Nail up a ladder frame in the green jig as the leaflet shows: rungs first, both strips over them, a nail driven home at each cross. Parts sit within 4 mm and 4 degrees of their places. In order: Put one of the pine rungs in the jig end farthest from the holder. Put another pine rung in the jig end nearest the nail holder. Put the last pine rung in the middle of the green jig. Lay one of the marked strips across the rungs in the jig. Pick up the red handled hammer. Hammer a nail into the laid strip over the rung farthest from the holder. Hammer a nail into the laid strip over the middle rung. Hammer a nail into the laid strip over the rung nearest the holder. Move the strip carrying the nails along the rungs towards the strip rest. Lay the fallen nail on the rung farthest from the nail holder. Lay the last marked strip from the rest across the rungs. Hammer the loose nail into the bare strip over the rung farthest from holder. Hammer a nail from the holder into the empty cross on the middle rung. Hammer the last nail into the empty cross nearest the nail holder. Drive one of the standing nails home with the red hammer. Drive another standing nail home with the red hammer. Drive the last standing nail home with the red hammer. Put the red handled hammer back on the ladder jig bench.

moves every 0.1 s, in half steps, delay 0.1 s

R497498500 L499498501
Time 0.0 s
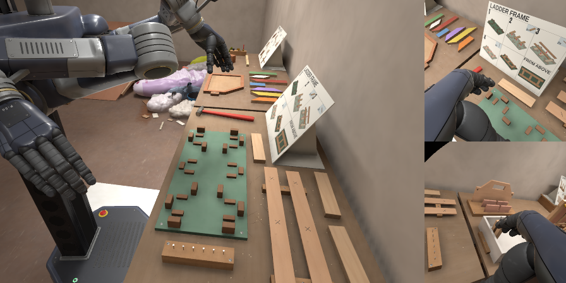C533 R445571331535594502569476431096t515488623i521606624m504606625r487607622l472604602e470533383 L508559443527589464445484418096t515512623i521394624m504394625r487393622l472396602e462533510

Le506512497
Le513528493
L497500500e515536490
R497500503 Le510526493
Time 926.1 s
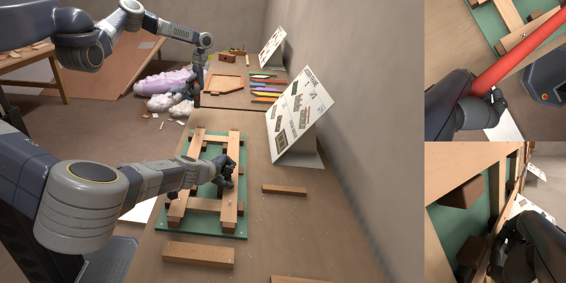C533 R521635396577564506492500600000t517539606i520550606m507544568r490542561l479540555e462561304 L471606506424561477436426521000t534435602i521458564m506460564r490463560l478466557e423531507

L472702529570478508500e535544501
L481634517545488505500i500499496l500493491e525530499
L517412483469508489500e476480502
Rt500501499i500501500 L521348478453512486500i500499497m499499498e468464502
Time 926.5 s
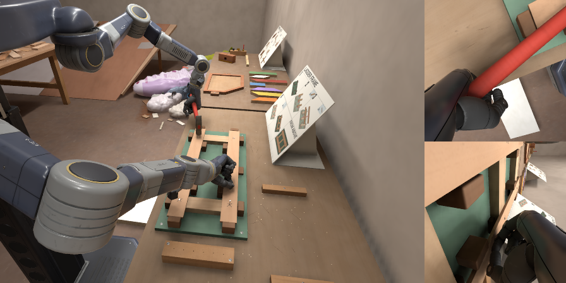C533 R521635396577564506492500600000t517539606i520550606m507544568r490542561l479540555e462561304 L468628509423562486438422497000t534435602i521458563m506460564r490464560l478466557e427536507

Ri500501501 L493526499511498500500m499499498e504504498
L471662522553486512500e541544498
Ri500499500 L499516501501500501500e503508500
L528334477445514486500r500493493e463462501
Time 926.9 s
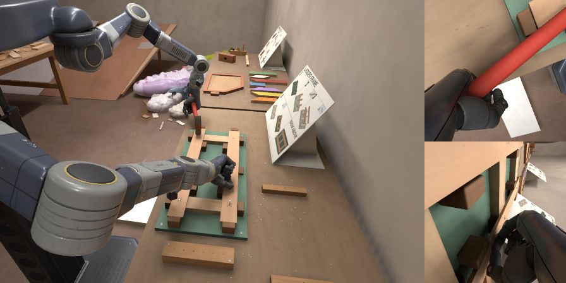C533 R521635396577564506492500600000t517539605i520550606m507544568r490542561l479540555e462561304 L467632509422562488438422493000t534436602i521458563m505460564r490464559l478466558e427536507

L507438490484504493500i500499497e489484500
L472650518550488509500e538540498
Rt501502500i500499500 L482600510528494508500m500499498r499493493e523528499
Rt501505498i501496498 L522374480457512490500e473474502
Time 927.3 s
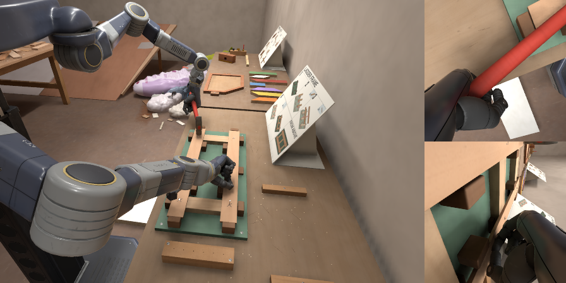C533 R521635396577564506492500600000t517539605i520551606m507544568r490542561l479540555e462562304 L467633509422562489438422492000t534436602i521459563m505459564r491464560l478465558e426535507

Rt501504499i500498500m500500497r500501497l500500498 L518370484i500498498e472468501
Rt500502500i499501501m500501498r500500498l500501498 L485574507526494502500e518518498
Rm500500499r500500499l500500499 L472654520548488510500e537544499
Rm500500501r500499501l500500501 L507468493486504497500l499493490e493498502
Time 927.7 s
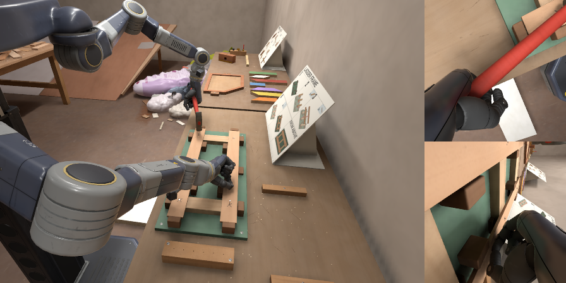C533 R521635396577564506492500600000t517539606i520551606m507544566r490542559l478541553e462562304 L467630509423563488437422494000t534435602i521458564m505460564r490463560l478466558e425533507

Rt501503499i501498500m500500502r500499502 L525336477446512487500e468464502
Rt501506498i501496499m500500501r499500500 L500480494497502497500e499492499
Rt501506497i501495498m500500498r500501498l500501499 L469664521554488510500e542542496
Rl500501498 L489560506516496504500i500499497l500493490e514518500
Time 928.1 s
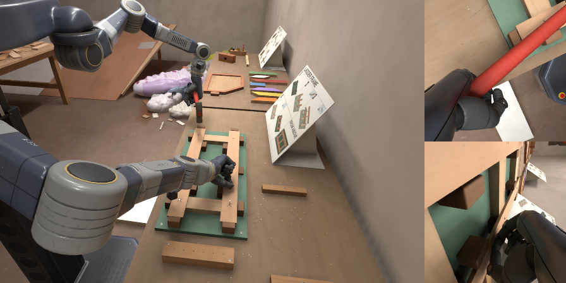C533 R521635396577564506492500600000t517540606i520551607m507544567r490541560l478541554e462561304 L468625509424563486436423498000t534435602i521457564m505460564r490463560l478466557e423532508

Rm500500497r500501498 L526344475447512488500e468468502
Rt501506498m500501498r500501498l501500498 L512400487472508492500e480476500
L479620513541492506500i500500496e531528496
Rt501506498i500495498l500500499 L476630516541490509500m501499498
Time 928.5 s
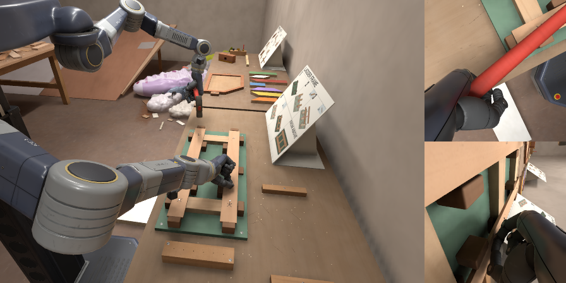C533 R521634396577564506492500600000t517540605i521550606m507545563r490543557l478541551e462561304 L469620508425563483435424503000t534435602i520458564m505460564r490463560l478466557e423531508

Rt501503499i500497499m500501498r500501498l500501499 L514418486470508494500e480480500
Rt501501500i499500501m500500501r499500500l500500501 L522348480453512488500
Ri499500500m500499503r500499502l501499502 L494526500510498498500m500499498e506508500
Rt500501499m500499504r500498503l501499503 L472662520551486510500e541544498
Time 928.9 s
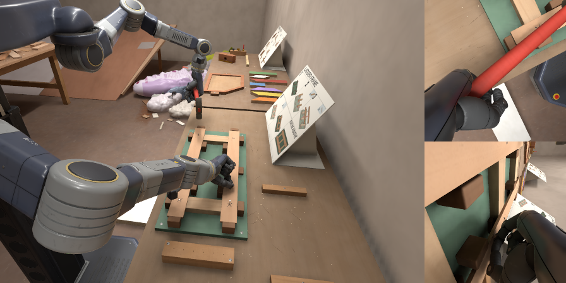C533 R521635396577564506492500600000t517539606i520550607m507545563r490543556l478542551e462561304 L470616507425564482434425507000t534435602i521458563m506460564r490463560l478466557e423530507

Rm500499503r500499503l501499502 L497514500501500501500e506506500
Rt500503499l500499502 L528332474445514489500m499499499e465466502
Rt501506498i500497499l500500501 L505438489484506493500e489484500
Rt501507497i501496498m500500498r500501498l500501499 L471650519551488507500l499493490e540536496
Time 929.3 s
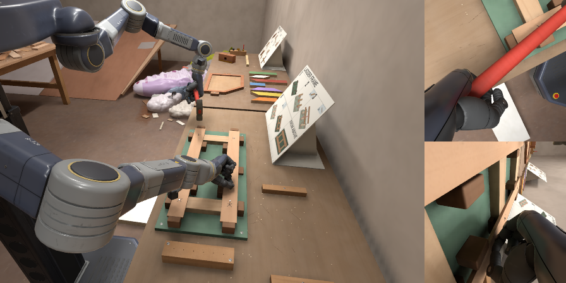C533 R521635396577564506492500600000t517539606i520550606m507544567r490542560l478540554e462561304 L471613507425564480434426510000t534435602i521458563m506460564r490463560l478466557e423531507

Ri501495498l500501498 L482598513528492508500e525528499
Rt501506497i500494497m500500497r500501497l500501498 L524374478454512490500r499493493e473474502
Ri500495498m500501498l500501498 L518370481460510490500
L486572506526494502500l500493490e518518498
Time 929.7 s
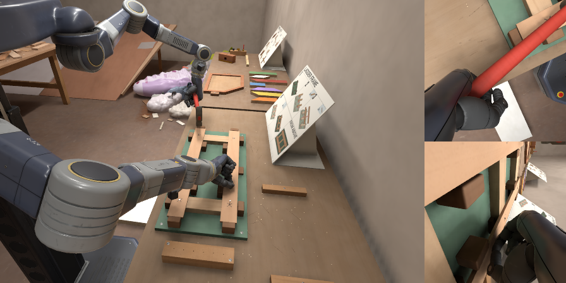C533 R521635396577564506492500600000t517540605i519550606m507544564r490543557l478542552e462561304 L471615507425563481434425509000t534435602i521458563m505460564r490463560l478466557e424532507

Rt501505498i501496498m500501498r500501499 L472652520548488510500e538540498
Rt501501500i500499500m500500499 L506468494486504497500i500498498e493498502
Rm500499502r500499502l501499502 L525336477446514487500e465464502
Rm500499504r500498503 L500480494497502497500m501499498e499492499
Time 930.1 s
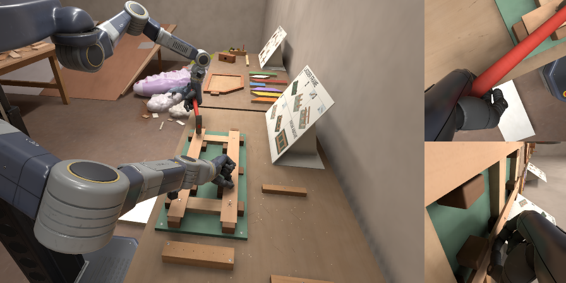C533 R521635396577564506492500600000t517540606i520550606m507545562r490543556l478542551e462561304 L470620508424563482435424505000t534435602i521458564m505460564r490463560l478466557e425534507

Rl501499503 L471662519554486510500e545544496
Rt501501499m500500503r500499502 L490558504516496504500e514518500
Rl500499501 L528344477447514488500e469464501
Rt501503498i501498499r500500501l500499501 L512400487472508492500r499493493
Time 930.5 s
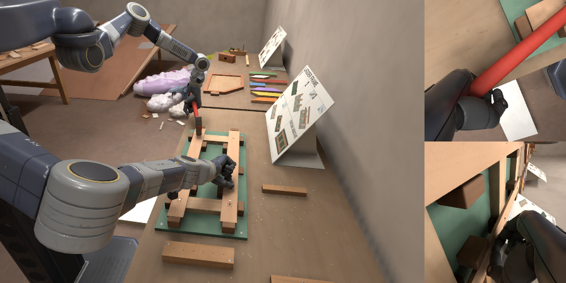C533 R521635396577564506492500600000t517539606i520550606m507544567r490541560l479541554e462561304 L469625509424563484436423501000t534435602i521457565m506459564r490463560l478466557e426535507

Rt501506497i501496498m500500499r500501499l500500499 L478618512541490506500i500500496e530532498
Rt501507497m500500497r500501498l500501498 L476630516541490509500m499499498
Rr500501497 L515416487470508494500e480480500
Ri500495498m500501498l500501498 L522346480453512488500i501499497l500493490e465464502
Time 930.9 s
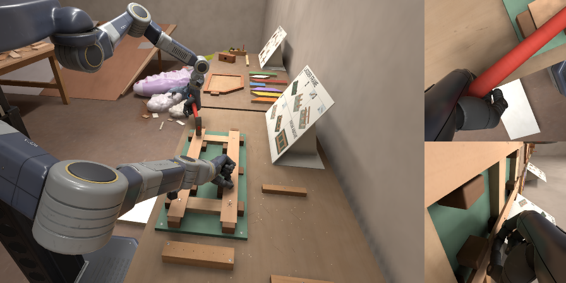C533 R521635396577564506492500600000t517540605i521550606m507544565r490542559l478541553e462561304 L468629509423563487437422496000t534435602i520458564m506460564r490463560l478466557e427535507

Rm500501498r499501498 L493526499510498498500e506506500
L468672522555486511500e548548496
L489564506518498504500e518516498
Rt501503499i501498499m500501498r500501498l500501499 L518396484464510491500e472474503
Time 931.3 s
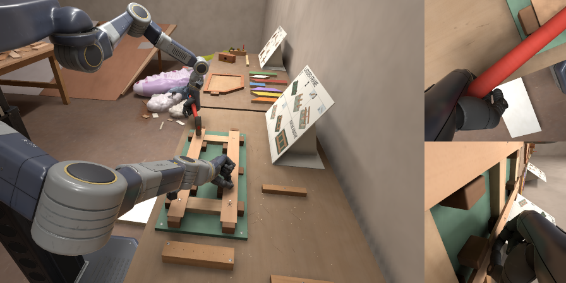C533 R521635396577564506492500600000t517540605i520550606m507545563r489543556l478542551e462561304 L467635509423563489438422491000t534437603i521458563m505460563r490464559l478465558e428535507

Rt500502500i500499500m500500501r501500500l501500500 L525326474447514488500i500499498e469464501
Rm500499503r500499502l501499502 L511414483473506494500i499499497e480502506
Rt501501499i500499500m500499504r500499503 L486580509526492505500e507538507
Rm500499503r500499503l501499502 L469690526560484513500e541558500
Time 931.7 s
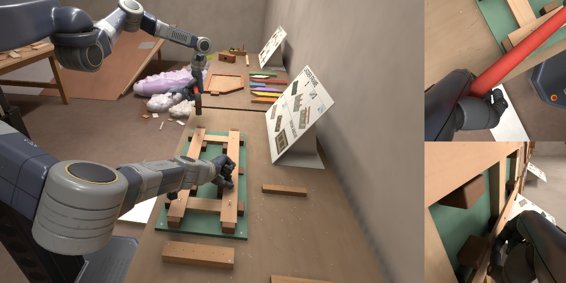C533 R521635396577564506492500600000t517540606i519551607m507544565r490542557l478541552e462561304 L470616507425564481434425509000t534435602i521458563m505460564r490463560l478466557e422531508

Rl500499502 L489574509523494505500e520524500
Ri500499500m500500502 L522358477453512488500i500498498m501499499e470468502
Rt500503499i500499500r500500501 L529294470437516484500t500498499e470454499
Rt501506498i501497499m499500500l501500500 L516376477460512487500
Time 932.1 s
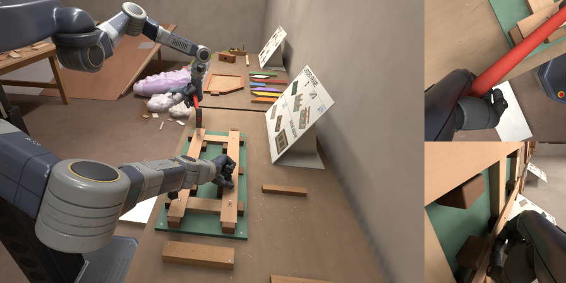C533 R521635396577564506492500600000t517539605i520550606m507544568r490542560l478540554e462561304 L471614507425563480434425511000t534435602i520458564m506460564r490463560l478466557e423534508

Rt501507498i501495498m500500497r500501498l501501498 L501466493486504497500
Rt501506497m500500497 Lm500499498
Rt501506497m500500497r500501497l500501498
Rm500501498l500501498
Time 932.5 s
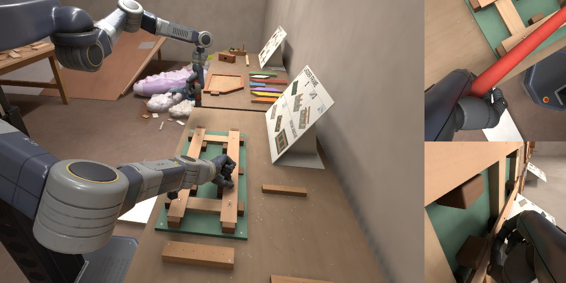C533 R521635396577564506492500600000t517540606i520550607m507544565r490542558l479541553e462561304 L472606506425562476434428520000t534435602i520457564m506460564r490463560l478466557e421531508

Rm500501498r499501498 L498500496
L486588509527492504500i501500496e509520503
Rt501503499i500498499m500501498r500501498l500501499 L468712528570480514500r500493493e538544498
Rt501501500i500499500m500500501r500499501l500500501 L476640516545488507500m499499498
